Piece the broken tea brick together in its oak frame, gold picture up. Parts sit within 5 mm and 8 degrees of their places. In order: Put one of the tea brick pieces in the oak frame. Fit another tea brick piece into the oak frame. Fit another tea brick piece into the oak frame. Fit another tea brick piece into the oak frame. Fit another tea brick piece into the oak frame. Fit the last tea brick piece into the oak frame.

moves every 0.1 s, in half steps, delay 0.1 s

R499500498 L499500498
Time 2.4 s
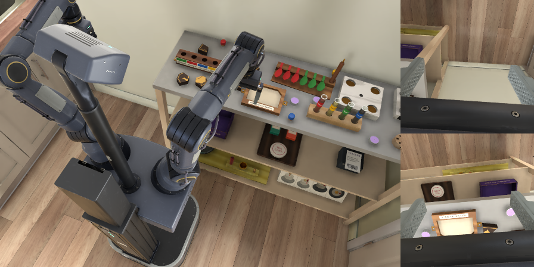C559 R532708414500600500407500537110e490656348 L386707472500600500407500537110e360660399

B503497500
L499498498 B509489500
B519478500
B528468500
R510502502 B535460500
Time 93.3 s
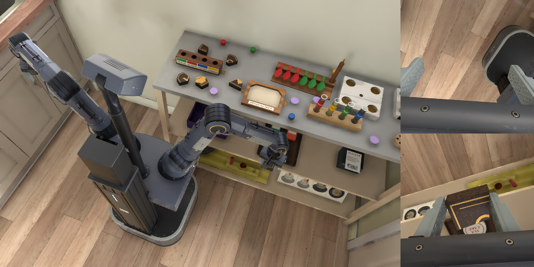C559 R580821399500600499416501555055e514720399 L315770487500600500600500502110e371715432

R499456498e500458500 L500458500e500458500
R500456500e500458500 L500458500e500458500
R500458500e500458500 L500458500e500458500
R500458500e500458500 L499458498e500458500
R499456498e500458500 L499458498e500456500
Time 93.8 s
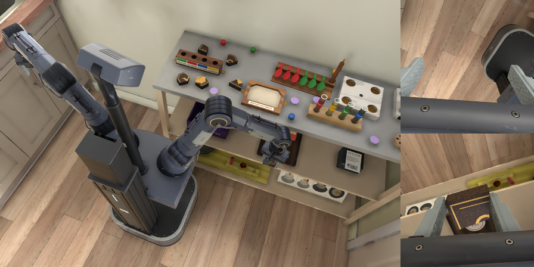C559 R579810399500600499416501555055e514709399 L315760487500600500600500502110e371704432

R498454501e500456500 L499456498e500456500
R498458501e500456500 L500458500e500456500
R500462500e504458503 L500462500e500456500
R499468498e506460508 L500470500e500458500
R499474498e505468504 L497474499e500468500
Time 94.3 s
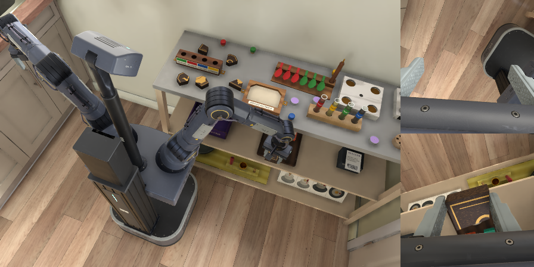C559 R579799399500600499416501555055e514698400 L315749487500600500600500502110e371693432

R500482500e501482502 L497482499e500480500
R499488498e500490500 L499490498e500492500
Re499496498 L500494500
hold
hold
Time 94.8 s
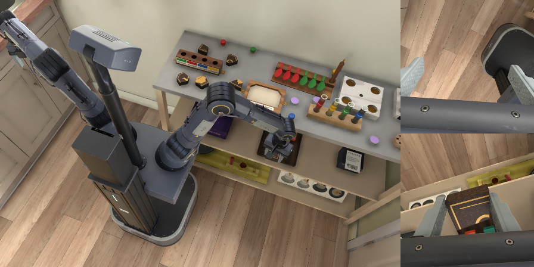C559 R579796399500600499416501555055e515693401 L315746487500600500600500502110e371688432

hold
R500496500 L499498498
R500488500e500490500 L499490498e500490500
R500474500e500476500 L499476498e500476500
R500460500e500462500 L498460501e500462500
R500450500e495456496 L500450500e500458500
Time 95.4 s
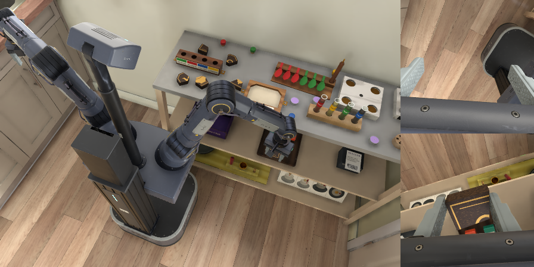C559 R579792399500600499416501555055e515691400 L315742487500600500600500502110e371686432

R500446500e495454494 L500448500e500458500
R499448498e495456496 L499450498e500458500
R499454498e497456499 L499454498e500458500
R497456499e500458500 L499458498e500458500
R498460501e500460500 L500460500e500458500
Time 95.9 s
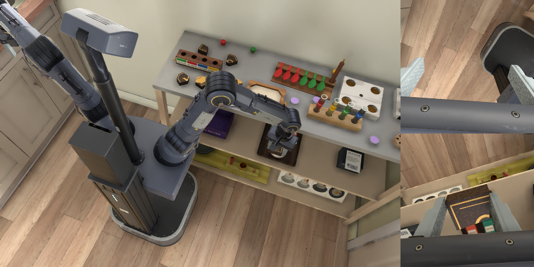C559 R579779399501600499416501555055e514679399 L315729487500600500600500502110e371674432

R500460500e502458499 L498460501e500458500
R500456500e500456500 L498456501e500456500
R499456498e500458500 L499458498e500458500
R499454498e500456500 L499456498e500458500
R499462498e505458504 L499464498e500458500
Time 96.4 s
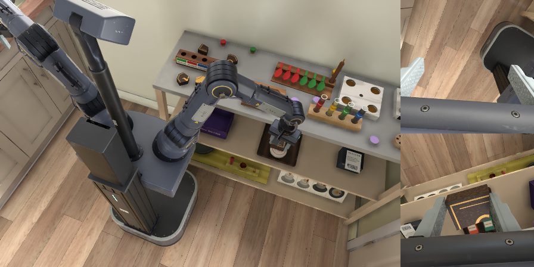C559 R579768399500600499416501555055e514668399 L315718487500600500600500502110e371663432

R500476500e506466508 L500476500e500464500
L500490500
hold
hold
hold
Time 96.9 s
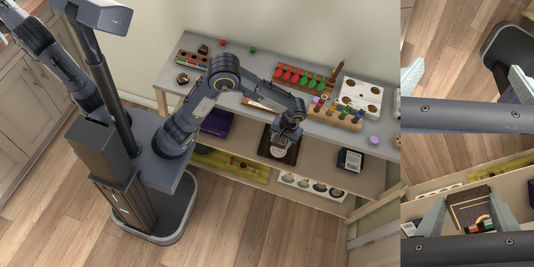C559 R579765399500600499416501555055e515662401 L315715487500600500600500502110e371656432

hold
B500498500
B500492500
B500480500
B500467500
B501455500
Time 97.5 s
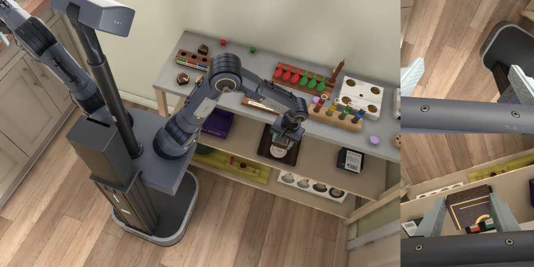C559 R582764398501600499416501555055e518662399 L317715486500600500600500502110e374656431

R505502497 B501447500
B501440501
B501436501
B501434500
B500434500
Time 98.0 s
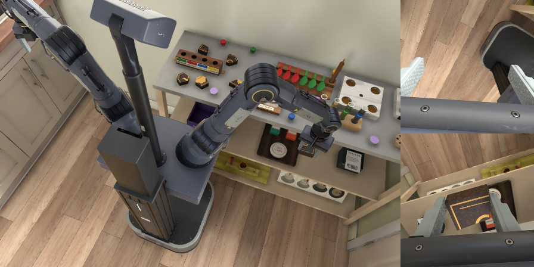C559 R609764388501600499416501554055e544662389 L345714475500600500600500503110e400656421

B500439500
B501444500
B501453500
B501462501
B500474501
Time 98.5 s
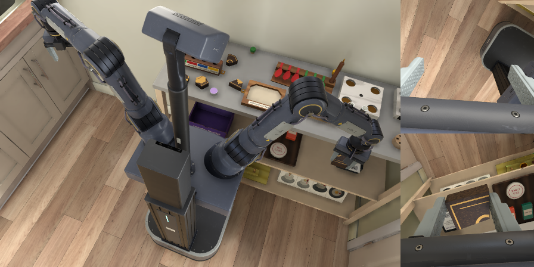C559 R639765376500600499416500554055e573662378 L374714464500600500600500503110e429656410

B500486500
hold
hold
hold
hold
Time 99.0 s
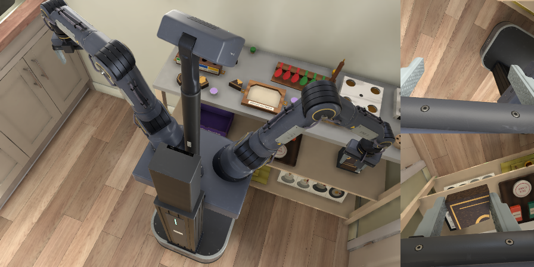C559 R645764374501600499416501554055e580662375 L380714462500600500600500503110e436656407

L514502502500500500460
L528508506500502500460
L555518510500508500460
L580524515500516500460
L602530520500528500472
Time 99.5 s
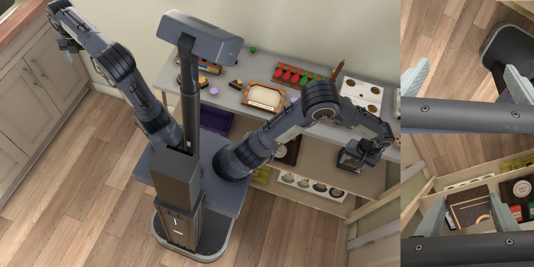C559 R645764374501600499416501554055e580662376 L386716463500600500600500500090e437657404

L615534522500540500500
L620536524502548499500
L617534523502550499500
L618536525499554498500
L616536524499552498500
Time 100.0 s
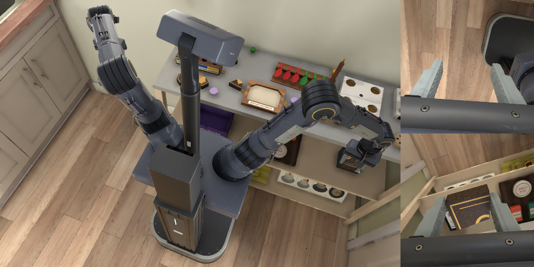C559 R645764374500600499416501554055e580662376 L416725468499600500594501465062e439658394

R498498501 L618536525499552498500
L620536524501552497500
L620536524501552497500
L618536525501552497500
L617534526499552498500
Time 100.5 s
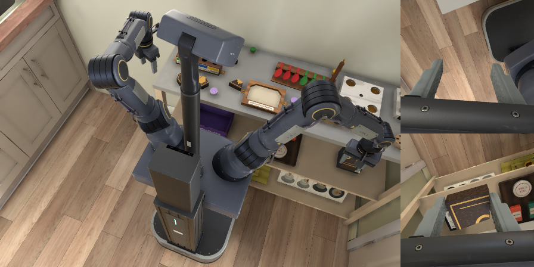C559 R645764374500600499416501554055e580662376 L448735474499600500567501426062e431658400

L618536525499552498500
L618536525501552497500
L618536525501552497500
L619536527501552497500
L619536527499552498500
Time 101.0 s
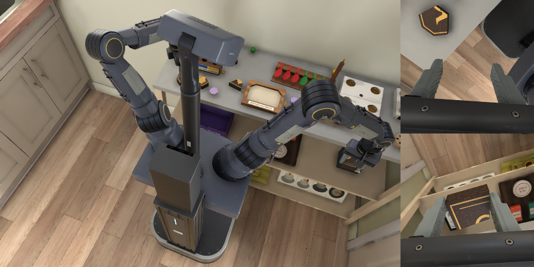C559 R645764374500600499416501554055e580662376 L479744480499600500525500403062e425660429

L618538525500552500500
L620540524502552499500
L620540524501552497500
L616540524501552497500
L616544524500550500500e597564588
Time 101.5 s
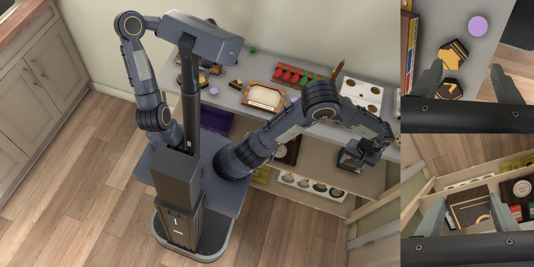C559 R645764374500600499416501554055e580662375 L510754486500600500479500402062e439672464

L614544525500546500500e598566573
L601544522502534499500e592560552
L586544519502522499500
L554536513502512499500
L527526509
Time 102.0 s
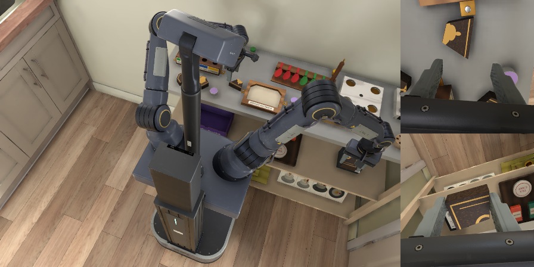C559 R645765374500600499416501554055e580662375 L539766491499600500446499416062e464687480

L507512505
hold
hold
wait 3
L495498498
hold
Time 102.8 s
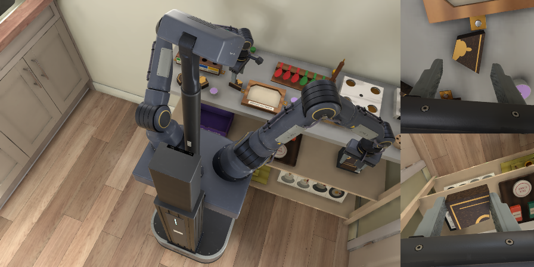C559 R645764374500600499416501554055e580662375 L543770492500600500444500417062e468690481

hold
L497498499
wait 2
L497508499
L498520501499500498500
L498536501
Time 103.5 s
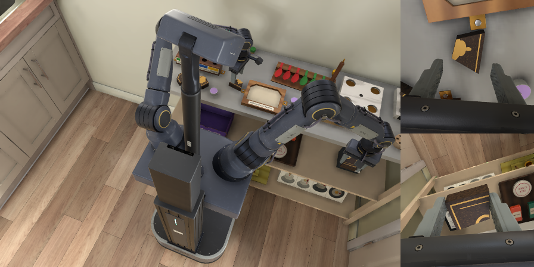C559 R645764374500600499416501554055e580662375 L543771492500600500444500417062e468690481

L496544502
L497540499
L497526499
L497512499
L497504499e499510507
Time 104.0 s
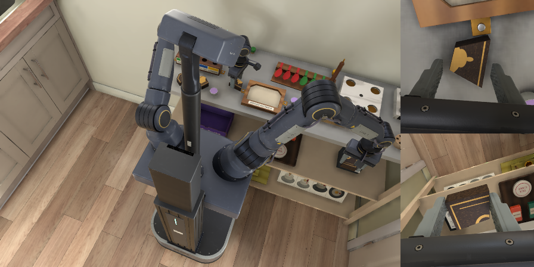C559 R645764374500600499416501554055e580662375 L543780492500600500444500417062e470693483

hold
L497498499500502500478
hold
L499498498500500500500
hold
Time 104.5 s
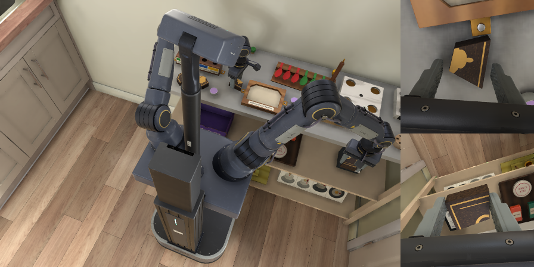C559 R645764374500600499416501554055e580662375 L543780492500600500443500418062e469694484

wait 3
L497498499500500500494
hold
hold
L497486499
L497472499500504500500
L501460497502520499500
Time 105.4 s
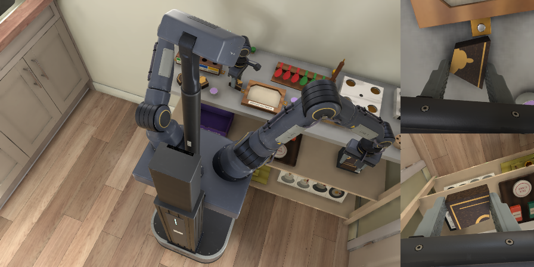C559 R645764374500600499416501554055e580662375 L543780492500600500444500417045e470694484

L506458495500540500500
L516460492500564500500
L526466489500582500500e514516506
L534476487500590500500e523524510
L538484487500594500500e531526509
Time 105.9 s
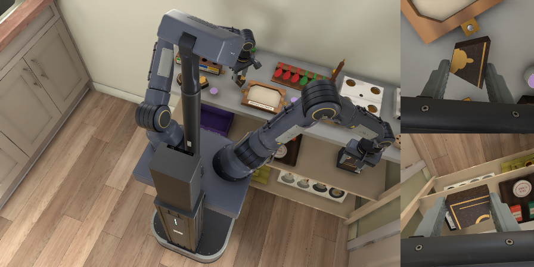C559 R645765374500600499416501554055e580662375 L546770491500600500414500449045e470693483

L541490483500594500500e537526506
L541494483500592500500e538528503
L541496483500594500500e539530502
L541498483500596500500
L541500483500594500500
